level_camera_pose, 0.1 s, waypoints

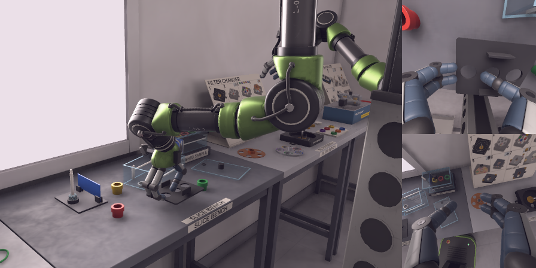R 245 147 1265, -46 74 50, 74 0 68, 43, tips 0 -31 146, 12 29 147, -12 29 147. L -76 436 882, 0 100 0, 59 0 81, 37, tips 0 27 128, 12 -27 130, -12 -27 130. Camera 478, 1 28 96, 100 -4 0
R561537566454574550574500568043t500500500i500500500m500500500 L481609471500600500559500581037t500500500i500500500m500500500

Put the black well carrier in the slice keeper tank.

R561537566454574549573500569043t500500499 L478598481500600500559500581023t500492497i500506498m500506498
